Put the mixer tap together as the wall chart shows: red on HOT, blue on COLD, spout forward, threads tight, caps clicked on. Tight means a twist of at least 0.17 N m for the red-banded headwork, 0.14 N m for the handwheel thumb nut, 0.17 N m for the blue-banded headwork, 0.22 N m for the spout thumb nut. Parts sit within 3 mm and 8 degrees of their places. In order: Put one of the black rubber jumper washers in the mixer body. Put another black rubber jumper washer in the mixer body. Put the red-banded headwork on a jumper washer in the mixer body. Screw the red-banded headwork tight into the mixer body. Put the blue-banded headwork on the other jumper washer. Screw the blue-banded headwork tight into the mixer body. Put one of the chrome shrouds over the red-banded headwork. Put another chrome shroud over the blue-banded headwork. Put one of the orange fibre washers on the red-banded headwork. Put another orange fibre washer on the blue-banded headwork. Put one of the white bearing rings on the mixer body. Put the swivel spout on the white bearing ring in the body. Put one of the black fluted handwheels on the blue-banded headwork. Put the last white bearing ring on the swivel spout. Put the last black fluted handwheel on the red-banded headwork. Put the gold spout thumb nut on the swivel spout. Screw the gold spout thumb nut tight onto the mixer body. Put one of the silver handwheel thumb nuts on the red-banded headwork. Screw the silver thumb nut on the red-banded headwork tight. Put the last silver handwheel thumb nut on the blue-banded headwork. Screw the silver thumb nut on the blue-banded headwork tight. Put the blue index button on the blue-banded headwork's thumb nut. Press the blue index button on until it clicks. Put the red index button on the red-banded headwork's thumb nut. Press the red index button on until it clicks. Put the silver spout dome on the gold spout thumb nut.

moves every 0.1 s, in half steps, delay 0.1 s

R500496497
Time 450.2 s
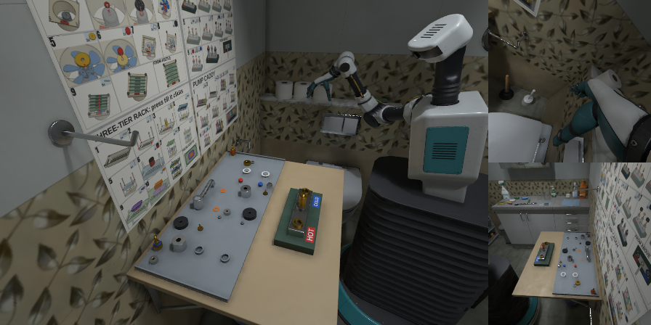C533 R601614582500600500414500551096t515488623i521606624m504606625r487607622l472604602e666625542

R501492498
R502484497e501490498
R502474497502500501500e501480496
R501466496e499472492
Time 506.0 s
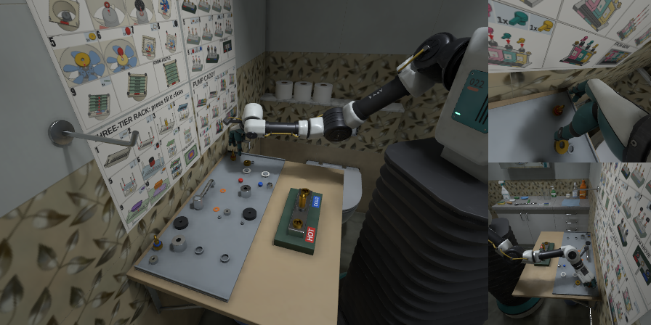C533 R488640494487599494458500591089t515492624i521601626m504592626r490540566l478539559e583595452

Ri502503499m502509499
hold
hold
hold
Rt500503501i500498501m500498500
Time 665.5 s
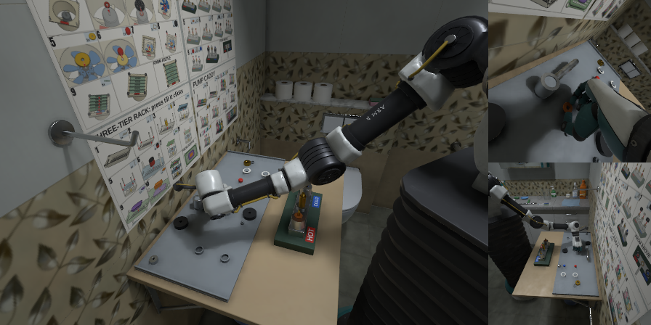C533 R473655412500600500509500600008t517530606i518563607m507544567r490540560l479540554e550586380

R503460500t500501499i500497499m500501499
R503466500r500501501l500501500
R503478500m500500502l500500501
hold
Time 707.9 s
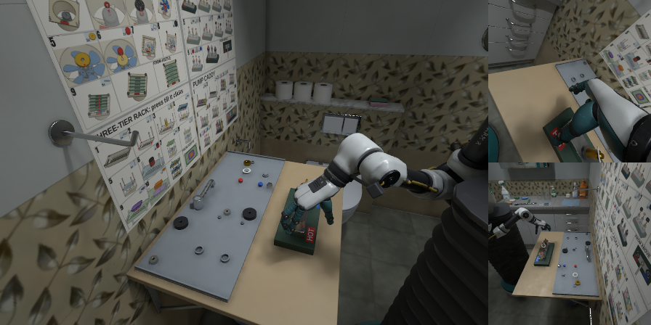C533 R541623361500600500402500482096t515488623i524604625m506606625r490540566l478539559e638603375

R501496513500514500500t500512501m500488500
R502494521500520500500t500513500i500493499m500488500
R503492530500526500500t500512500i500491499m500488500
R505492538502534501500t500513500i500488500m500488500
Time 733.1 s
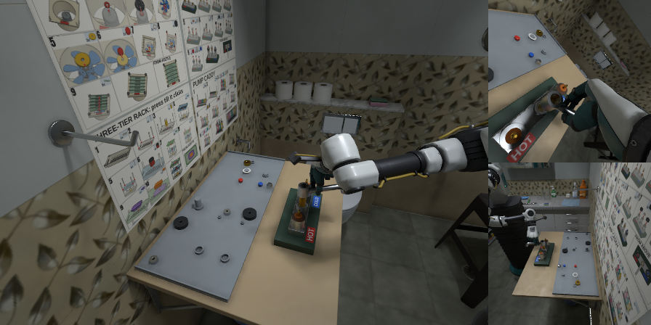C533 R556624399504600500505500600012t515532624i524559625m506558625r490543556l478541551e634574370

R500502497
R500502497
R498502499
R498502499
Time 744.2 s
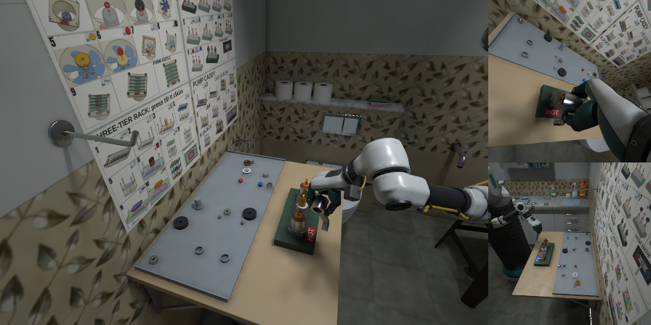C533 R550617367504600505420500560011t515532624i523559625m505557625r490542556l478542551e643595345

R472506433504426498500
R474506437506428499500t500519493m500487493
R477506446507434500500
R479510450510436500500
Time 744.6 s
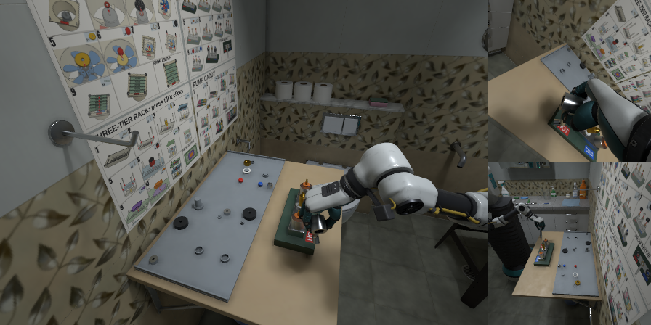C533 R544619354501599511401500511011t515532624i523559625m505557625r490542556l478542551e643596341

R483512455512440501500
R483510458513442502500
R487512463514446505500
R489514465515448506500
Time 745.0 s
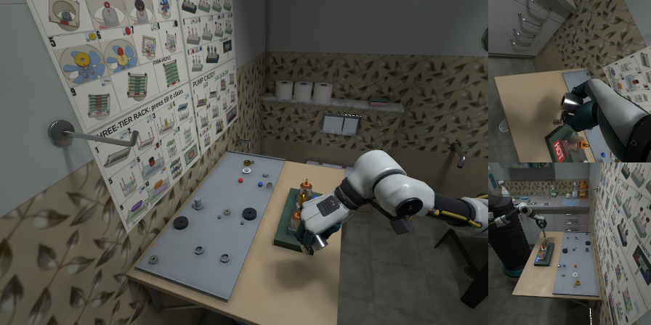C533 R540621345494598519405500467011t515532624i523559625m506557625r490542556l478542551e640598338

R491514469516452509500
R491514471515454511500
R494516474515456513500
R494516474517458515500
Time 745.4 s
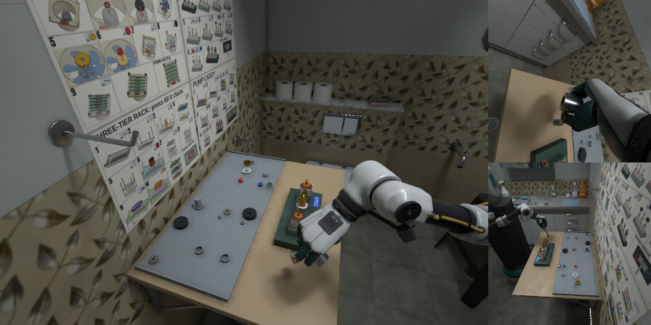C533 R537625339479595525423500436011t515532624i523559625m506557625r490542556l478542551e639600334

R496518475515460516500
R496520478514462518500
R498522482515466521500
R500522483515468523500
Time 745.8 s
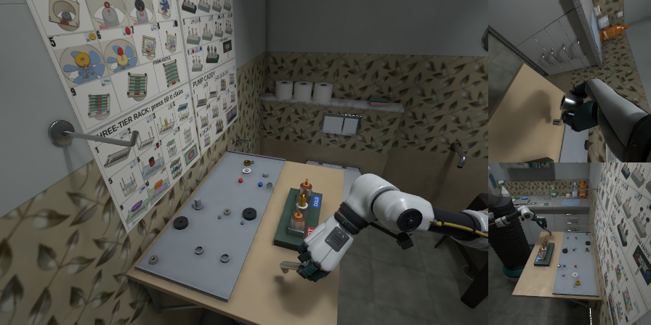C533 R535630335460588527444500417011t515532624i523559625m506557625r490542556l478542551e642601332

R500522483514472525500
R502524484513474527500
R502526487512476528500
R501528488510480530500
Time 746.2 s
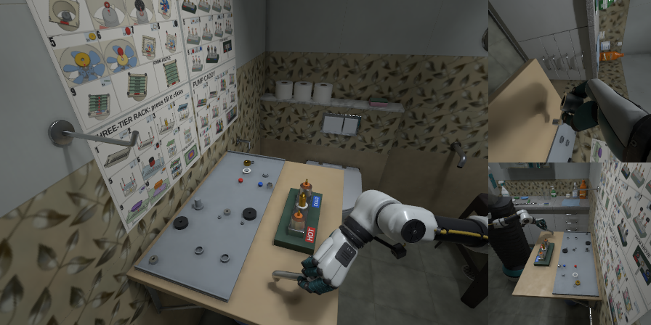C533 R535635331439575525463500407011t515532624i523559625m506557625r490542556l478542551e648601331

R501528491511482533500
R504532491510484534500
R505534494510486534500
R502534497508488533500t504515495i498487495m500498499
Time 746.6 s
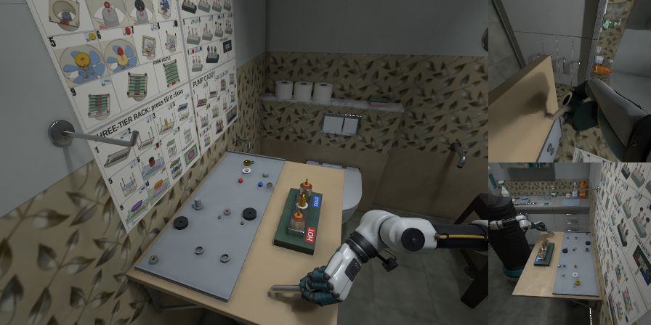C533 R535642329420557521474500403004t512536623i524561625m505548621r490542556l478542551e654600331

R501528498506492526500
R500518500504496518500
R500508500503498510500t505515495i497487495m500499500
hold
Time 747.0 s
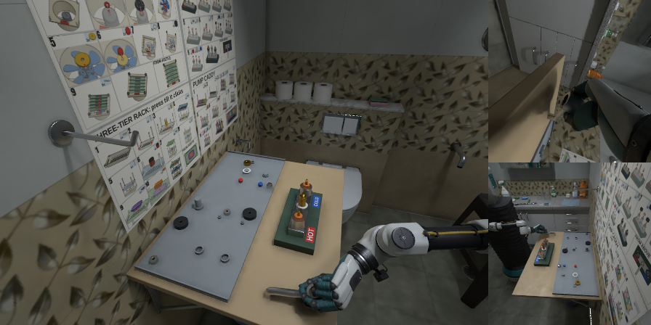C533 R535647330411541519479500402003t512536623i524561625m506548621r490542556l478542551e656599333

hold
Rt505509498i498489496m500502502r499501499l500500499
hold
hold
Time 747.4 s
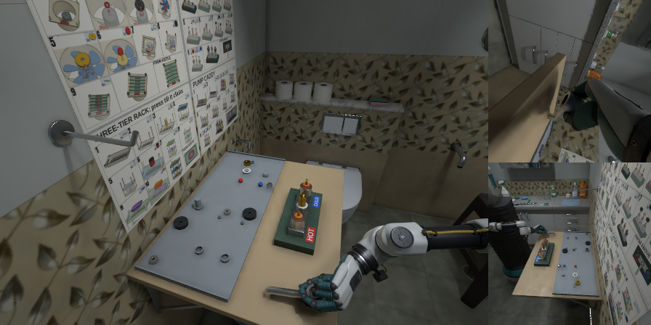C533 R535647330411541519479500402005t513536623i523562625m506549622r490543556l478542551e656599334

R500500497t504508498i499490497
R501504498502500501500t504506499m500501501
R502508497500500503500
R504512495500500503500t503502500i499494498m500502501
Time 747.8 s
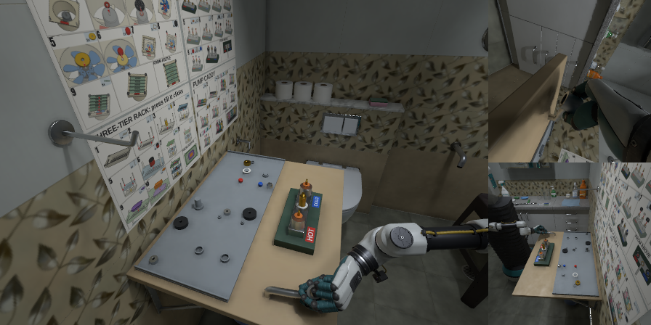C533 R535648330410540519479500402006t514535624i524562625m506551623r490543555l478542550e656599333

R505514496500500503500r500500501l501500501
R505514496500500503500t500503499i500501501m500499500r500499502
R504514498500500503500t500504499i500500501
R505516496500500503500t502506498m500498499r501500500
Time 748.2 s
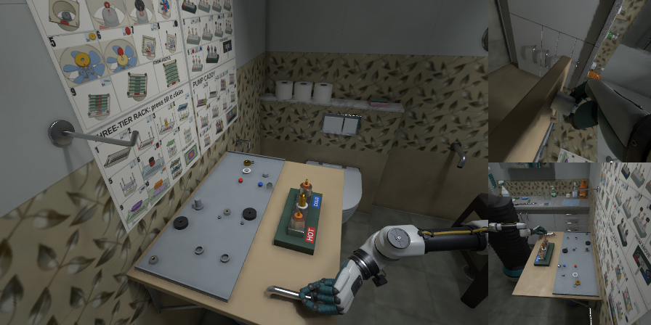C533 R535650329409537519479500402001t512538623i523556624m506552624r490543557l478542551e656599333

R505516496500500503500t504507498i500498499m500497499r500501499
R505514496t506508498i500497499
Rt508509498m500496499
R502512497
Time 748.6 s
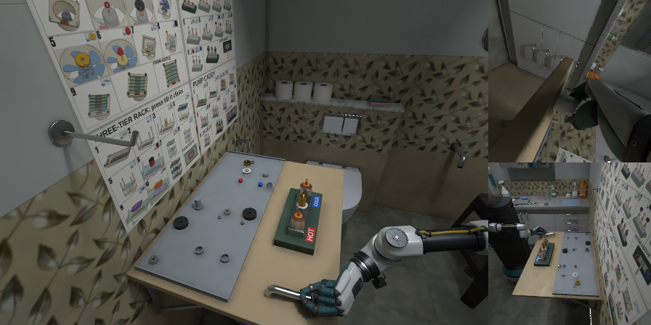C533 R536651329408535519479500402000t508539622i523556624m506551624r490543556l478542551e656599333

Ri499497499
Ri499496499
Rt507507498i500497499m500497498
R502506497t502502500i500499500m500499500
R502502497t500499500i500501500m500501500
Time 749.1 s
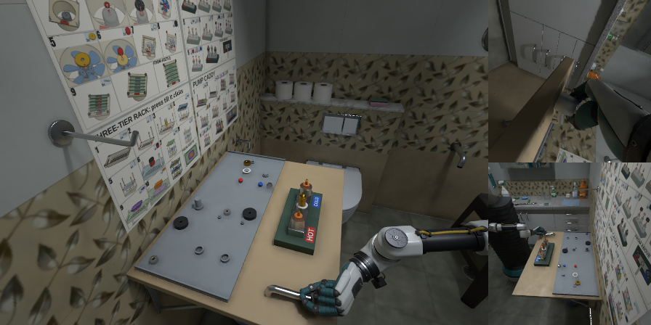C533 R536651329408535519479501402000t508539622i523555624m506550624r490543556l478542551e656599333

R502500497t500497500i500504500m500504500
R502496497t501495500i500506500m500505500
Rt506482501i501516500m500518500r500498503l500499501
Rt510479502i501513501m500519501r500499503l501498505
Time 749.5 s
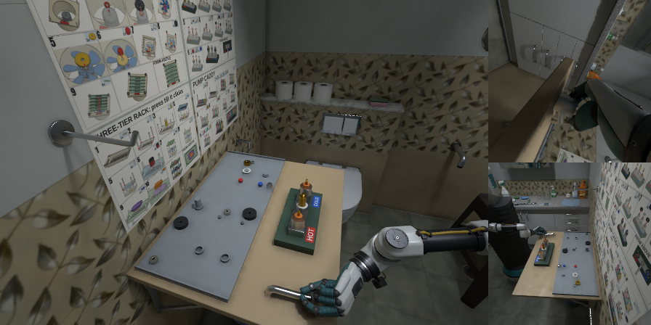C533 R536651329409536519479500402005t506536622i523559624m506553624r490543556l478542551e656599333

Rt511480501i500510501r500498506l500499504
Rt506493501r500499503l500499503
Rt501502500m500502500r500500502l500500502
Rt498506501i500501500r500500502
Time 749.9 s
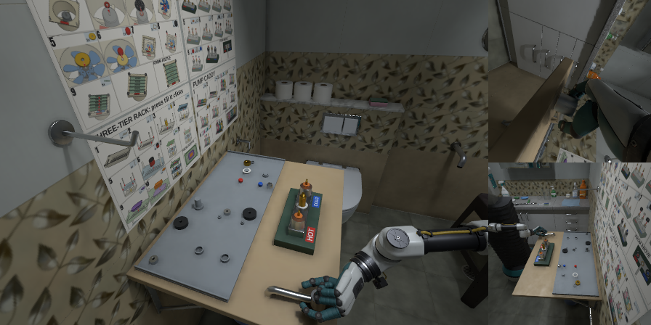C533 R536651329409536519479500402043t516514624i523572625m506572625r490541562l478540556e657599333

R498490499l500500502
R498480499r500500502
R498468499501498498500t500501500r500500502l500500502
R498462499501498496500
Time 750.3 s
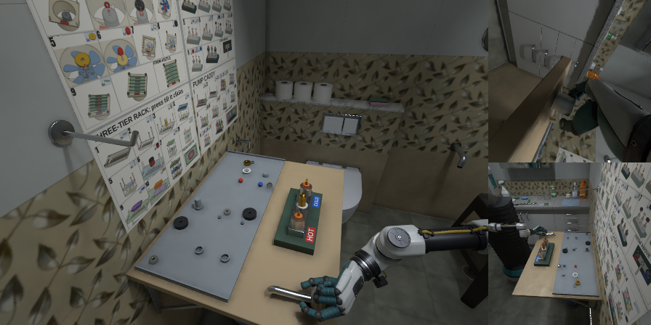C533 R536649329409536519479500402038t515520625i523573626m506573625r490541564l478540558e657599334

R496460499498498486500l501500501
R493464500493500475500r500499501
R489470502493502465500l501499501
R489478502492502460500
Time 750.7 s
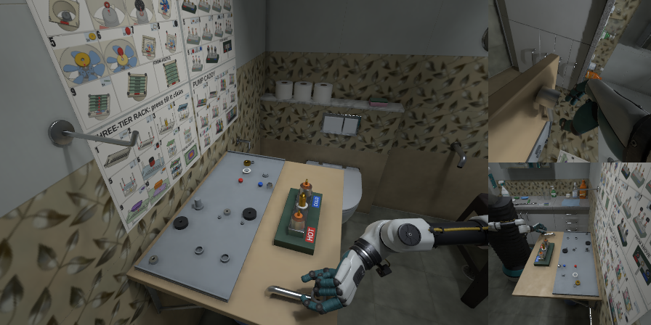C533 R536642329413545517481500402037t515521625i523573626m506573625r490541565l479540559e657598335

R488482503492504457500
R489486505492504457500
R489490505491504459500
R489492505491504459500
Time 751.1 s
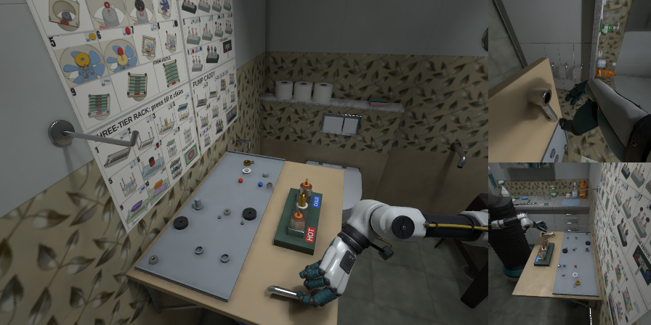C533 R534640330431570515479500402037t515521625i523573626m506573625r490540566l479539560e648599335

R489494502491504459500
R489496502491502459500
R489496502491502459500
R492500501489502457500
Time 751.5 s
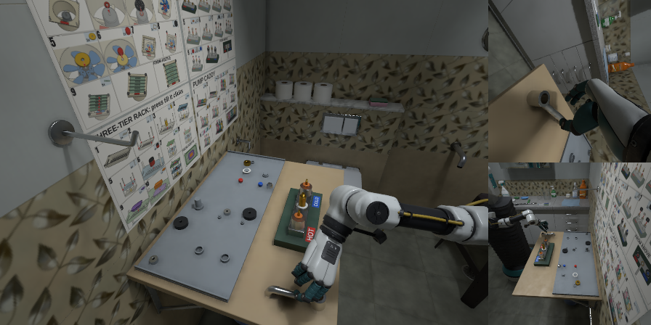C533 R533640331456589511477500403037t515521625i523573625m506573625r490540566l479539560e634599335

R493504500489502457500
R493508500491502459500
R496512499491502461500
R497514498492502467500
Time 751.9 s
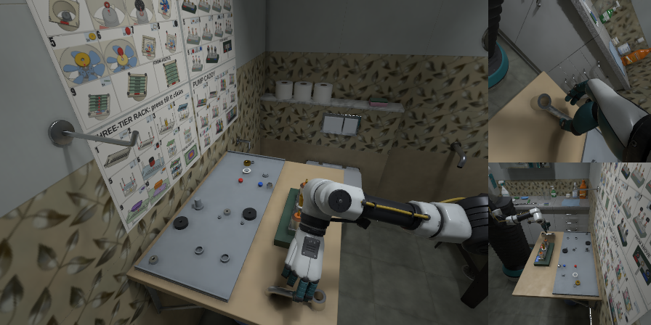C533 R532642332485599504475500403037t515521625i523573626m506573625r490540566l479539560e618595333

R500514497496500482500
R502510497
R504506498502500501500
hold
